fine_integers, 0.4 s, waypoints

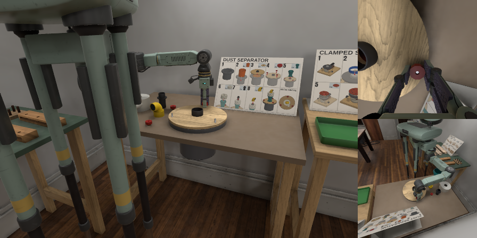R 497 -452 51, 0 -1 -100, 99 -17 0, 31. Base. Camera -599 -297 437, 92 -1 -40, -3 -100 -5
49706,-45244,5062,23962,20209,-101,3089,0,0,0

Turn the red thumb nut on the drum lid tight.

49702,-45248,5062,24055,20097,-104,114,0,7,2
